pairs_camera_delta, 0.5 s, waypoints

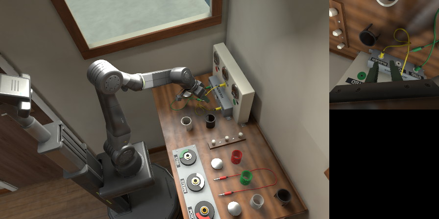R 211 -54 1185, 60 45 66, -50 -43 75, 27. Camera 1940, -16 -60 -79

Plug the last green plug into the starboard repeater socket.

position x=-20 y=-41 z=+31 rotation rx=-41.0 ry=-24.2 rz=-30.1
